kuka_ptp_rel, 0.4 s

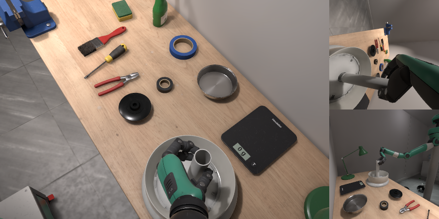R joints 39 55 53 60 -97 -137, 799 -318 236, 76 6 -65, -8 100 0, 34, tips 22 28 153, 30 83 155, 6 83 155. Camera 612 -419 837, 30 38 -87, 82 -58 3

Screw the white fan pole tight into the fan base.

PTP_REL {A1 -3.13, A2 -12.26, A3 23.81, A4 -11.00, A5 13.01, A6 23.53}
GRIP(17.5)
SET_thumb({thumb_x 1.7, thumb_y 15.7, thumb_z -6.3})
SET_index({index_x -0.6, index_y -12.9, index_z -4.6})
SET_middle({middle_x -0.3, middle_y -7.4, middle_z -2.4})
